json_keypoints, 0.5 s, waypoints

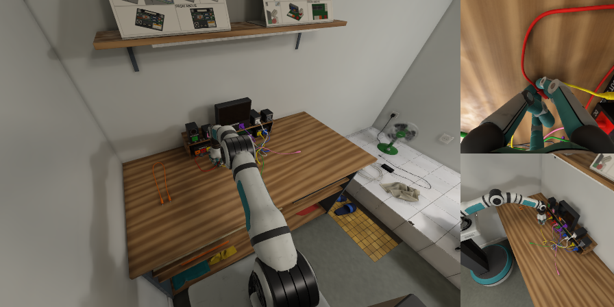R 769 -94 17, 1 -1 -100, 63 -77 1, 27, tips 0 27 100, 10 -3 148, 12 15 149, -11 14 148, -9 -3 148. Base. Camera 20 153 835, 67 -30 -68, -41 -91 0
{"arm": {"points": [768.1, -93.0, 136.9, 754.2, -75.5, 16.7, 784.0, -111.9, 17.2], "thumb": [0.0, 27.5, 100.0], "index": [9.6, -3.2, 148.1], "middle": [12.1, 15.1, 148.7], "ring": [-11.0, 13.9, 147.7], "little": [-8.8, -3.1, 147.7]}, "base": [0.0, 0.0, 0.000]}

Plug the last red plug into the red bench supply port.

{"arm": {"points": [768.1, -93.1, 144.0, 758.6, -81.3, 23.9, 779.1, -106.3, 24.2], "thumb": [0.0, 27.7, 99.6], "index": [3.5, -0.2, 144.6], "middle": [2.5, 9.7, 144.2], "ring": [-1.6, 8.7, 143.2], "little": [-3.0, -0.2, 144.3]}, "base": [-0.1, 0.0, 0.000]}
